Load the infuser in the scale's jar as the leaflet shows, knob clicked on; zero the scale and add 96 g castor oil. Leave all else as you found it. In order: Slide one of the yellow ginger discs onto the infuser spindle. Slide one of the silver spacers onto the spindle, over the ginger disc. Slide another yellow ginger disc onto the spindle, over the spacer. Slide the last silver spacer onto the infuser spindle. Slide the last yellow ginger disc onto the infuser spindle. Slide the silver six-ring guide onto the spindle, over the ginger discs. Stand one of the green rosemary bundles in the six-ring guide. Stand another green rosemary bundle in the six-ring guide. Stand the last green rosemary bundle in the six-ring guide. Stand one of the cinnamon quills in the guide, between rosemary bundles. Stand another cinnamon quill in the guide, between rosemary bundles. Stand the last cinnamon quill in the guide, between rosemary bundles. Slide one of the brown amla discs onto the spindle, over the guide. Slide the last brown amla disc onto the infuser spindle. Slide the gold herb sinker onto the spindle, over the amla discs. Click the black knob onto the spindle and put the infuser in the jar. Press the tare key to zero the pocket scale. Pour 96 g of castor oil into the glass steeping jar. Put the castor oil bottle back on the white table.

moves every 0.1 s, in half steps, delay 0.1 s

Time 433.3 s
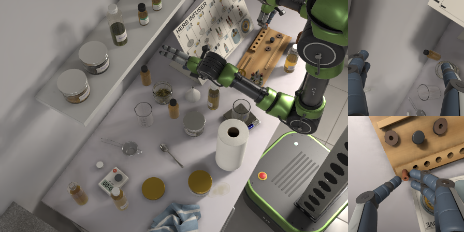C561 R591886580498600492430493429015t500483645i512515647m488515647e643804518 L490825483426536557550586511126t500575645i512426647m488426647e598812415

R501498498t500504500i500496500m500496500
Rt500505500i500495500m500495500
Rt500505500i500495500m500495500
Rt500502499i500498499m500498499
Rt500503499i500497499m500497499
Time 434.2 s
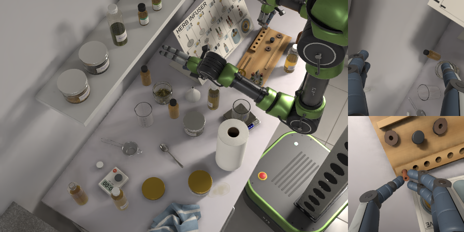C561 R591886580498600492430493429004t500489645i512511647m488509646e643804518 L490825483426536557550586511126t500575645i512426647m488426647e598812415

R500472500
R501464496500498500500
R498460479500486500500
R495460459500472500500
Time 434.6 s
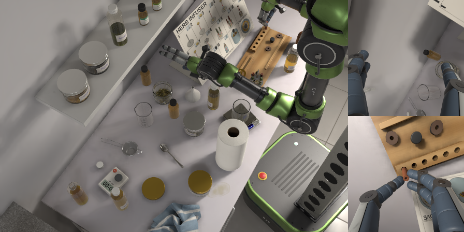C561 R591881580498600492430493429004t500489645i512511647m488508646e644805517 L490825483426536557550586511126t500575645i512426647m488426647e598812415

R490466441500460500500
R488470435500454500500
R487476432498450499500
R486478431498450499500
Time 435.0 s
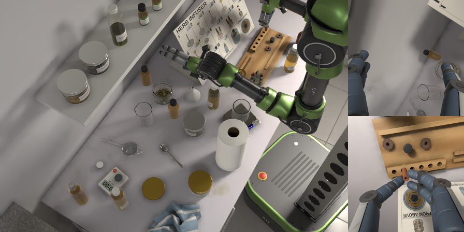C561 R589876571500600492448493415004t500489645i512511647m488508646e649808511 L490825483426536557550586511126t500575645i512426647m488426647e598812415

R486480431500450500500
R486480431500452500500
R487480432499452502500
R489480430499452502500
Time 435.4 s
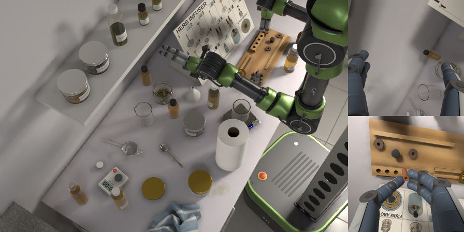C561 R586872560503600492473493404004t500489645i512511647m488508646e654810504 L490825483426536557550586511126t500575645i512426647m488426647e598812415

R489480430499450502500
R486480431500450500500
R487480432500450500500
R487480432500452500500
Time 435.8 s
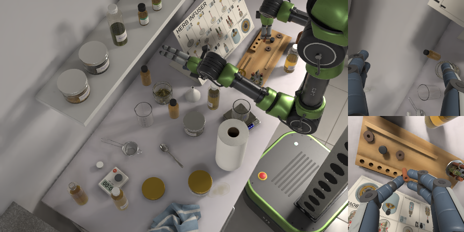C561 R584869548505600493501493400004t500489645i512511647m488508646e660811499 L490825483426536557550586511126t500575645i512426647m488426647e598812415

R487480432499452502500
R487480432499452502500
R487480432499452502500
R487480432500450500500
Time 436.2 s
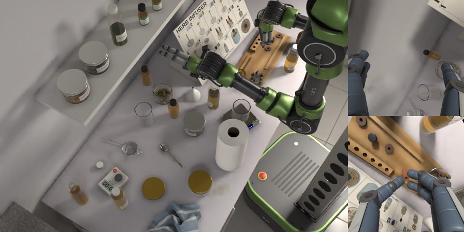C561 R582866537506600495528493404004t500489645i512511647m488508646e665812496 L490825483426536557550586511126t500575645i512426647m488426647e598812415

R487482429498450499500
R486480431500450500500
R489480430498452499500
R489480430499452502500
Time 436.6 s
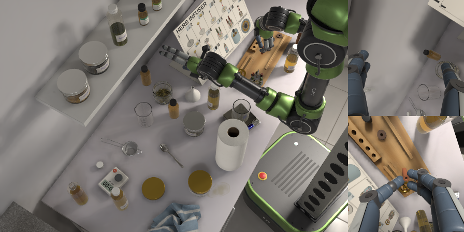C561 R579863526508600497554493416004t500489645i512511647m488508646e668812495 L490825483426536557550586511126t500575645i512426647m488426647e598812415

R487480432499452502500
R487480432499450502500
R487480432500450500500
R489480430498450499500
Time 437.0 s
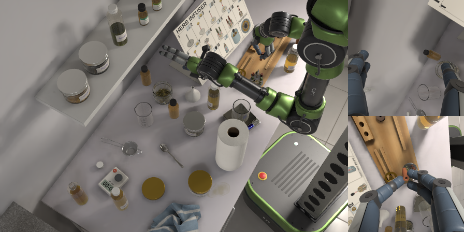C561 R577860515508600499575493434004t500489645i512511647m488508646e671812494 L490825483426536557550586511126t500575645i512426647m488426647e598812415

R487480429498452499500
R487486432497454500500
R490520441499460502500
R493558455499468502500
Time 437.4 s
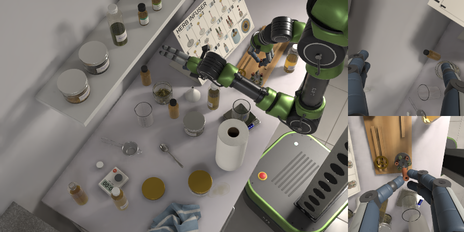C561 R575857504509600501590492457004t500489645i512511647m488508646e671812494 L490825483426536557550586511126t500575645i512426647m488426647e598812415

R497592473500480500500
R498600486
R501576496499496502500
hold
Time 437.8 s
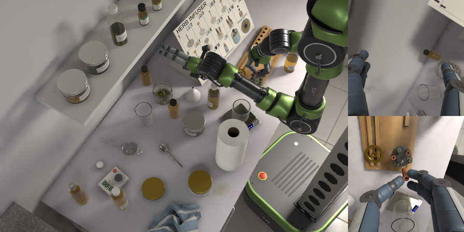C561 R574871499509600502594492468004t500489645i512511647m488508646e672812494 L490825483426536557550586511126t500575645i512426647m488426647e598812415

hold
hold
R503500500
hold
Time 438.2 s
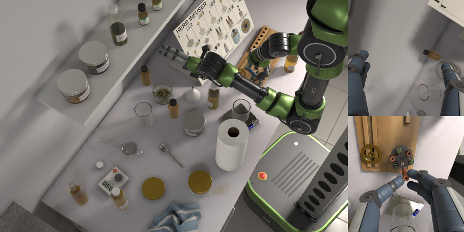C561 R574874499508600502595493468004t500489645i512511647m488508646e672812494 L490825483426536557550586511126t500575645i512426647m488426647e598812415

R503502500501500498500
R503506500505500496500
R503512500507500497500
R501518498
R503528500503500500500
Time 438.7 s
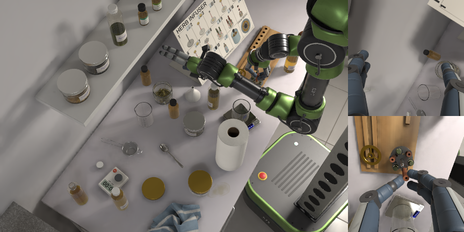C561 R574875499510599504594492468004t500489645i512511647m488508646e671812494 L490825483426536557550586511126t500575645i512426647m488426647e598812415

R501534498
R503534500
hold
R503510500
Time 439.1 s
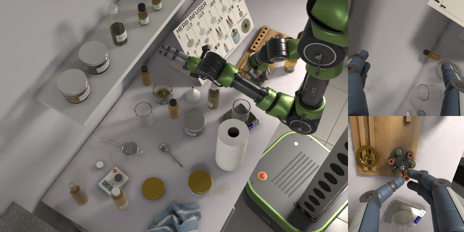C561 R574880499510599505594492468004t500489645i512511647m488508646e670812494 L490825483426536557550586511126t500575645i512426647m488426647e598812415

hold
hold
hold
Rt500501500
